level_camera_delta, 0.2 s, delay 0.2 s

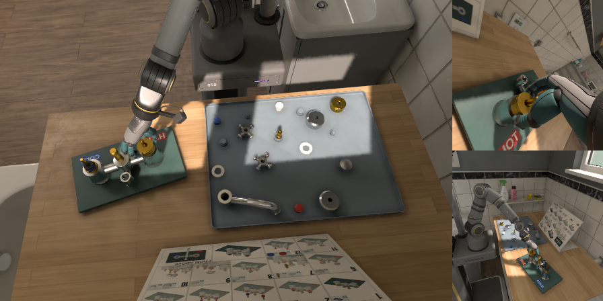R -233 671 319, 1 100 1, -77 1 -64, 45, tips 12 10 104, 20 68 105, 5 68 105. Base. Camera 1600, -3 91 41, 100 3 0

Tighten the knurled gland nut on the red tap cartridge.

R499497500499450500499t500500500i500499500m500500500 B500500500
